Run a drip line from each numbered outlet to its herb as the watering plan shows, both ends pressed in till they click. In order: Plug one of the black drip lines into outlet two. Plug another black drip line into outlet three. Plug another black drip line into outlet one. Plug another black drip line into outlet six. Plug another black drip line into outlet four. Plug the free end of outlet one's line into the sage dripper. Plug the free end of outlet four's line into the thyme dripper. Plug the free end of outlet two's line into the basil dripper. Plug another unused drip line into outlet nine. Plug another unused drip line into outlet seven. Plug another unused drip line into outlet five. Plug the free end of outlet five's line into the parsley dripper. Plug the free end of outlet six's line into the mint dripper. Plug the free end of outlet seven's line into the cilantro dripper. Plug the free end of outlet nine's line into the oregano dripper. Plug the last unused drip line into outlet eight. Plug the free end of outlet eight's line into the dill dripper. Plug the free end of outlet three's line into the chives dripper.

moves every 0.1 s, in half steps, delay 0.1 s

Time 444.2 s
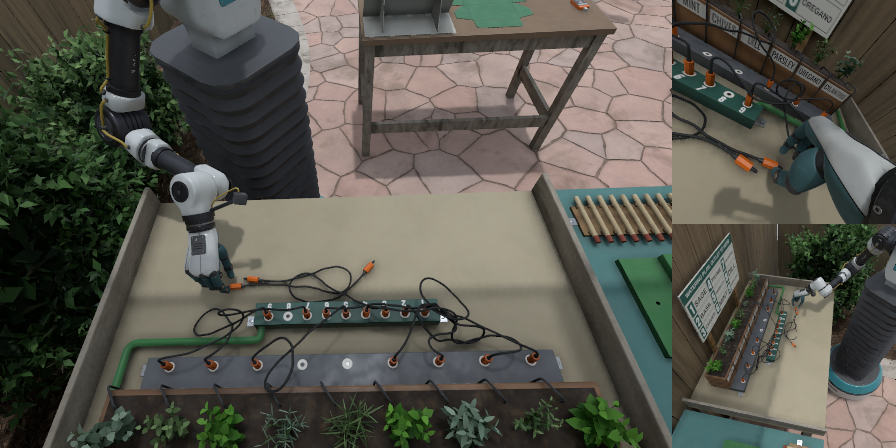C556 R431679335517597486497486401011t515528624i515566626m507543573r490541566l478539560e364637422

hold
R502494500
hold
hold
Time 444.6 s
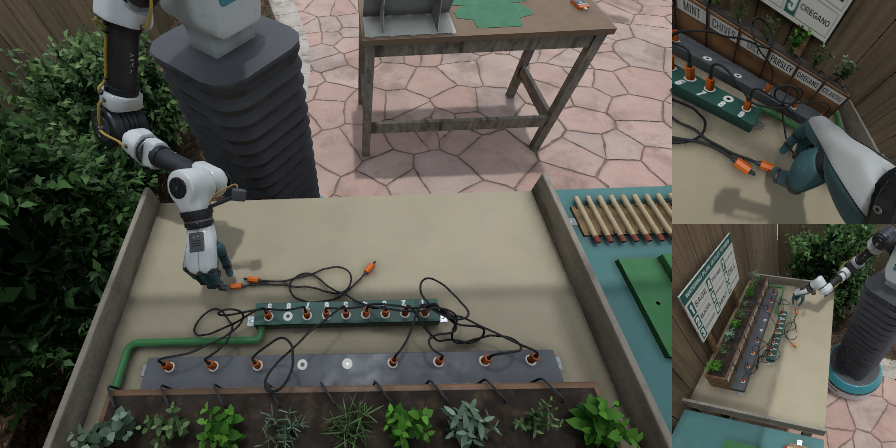C556 R431677335517597486498486401011t515528624i515566626m507544574r490540566l479539560e363636421

R502496502t500499500i500501500
R502482502t500498500i500502500
R502464500
R504454499500500510500
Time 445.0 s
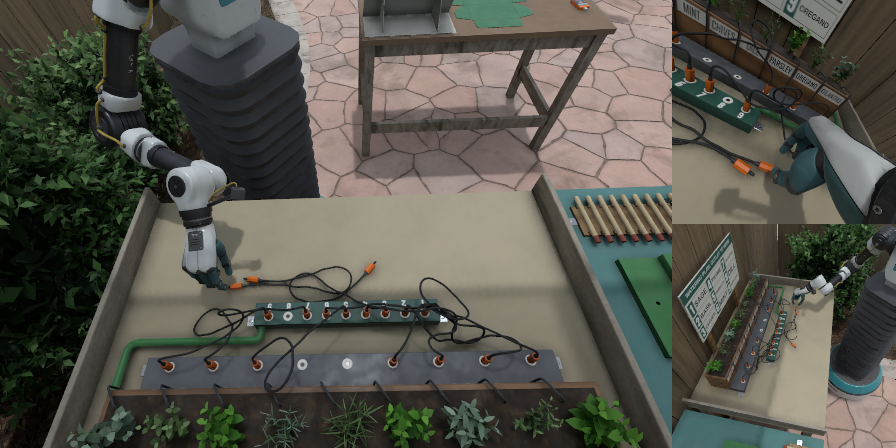C556 R431675335517597486498486401013t515527624i515567626m507544574r490540566l479539560e362635420

R507454497499500522500
R513466499498500536500
R517476497498500549500
R519486498501500555500
